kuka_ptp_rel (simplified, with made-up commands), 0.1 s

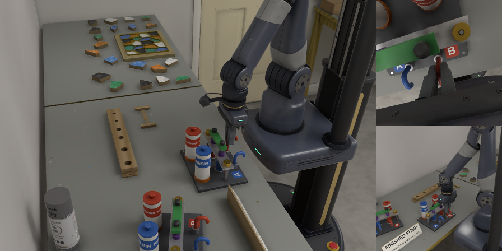R joints -19 13 131 0 36 20, 275 76 70, 0 0 -100, 0 -100 0, 9. Torso joints 420. Base. Camera 702 975 808, -25 -78 -57, -96 30 2

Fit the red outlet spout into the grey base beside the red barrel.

PTP_REL {A1 0.01, A2 0.44, A3 0.09, A4 -0.01, A5 -0.52, A6 0.00}
GRIP(0.0)
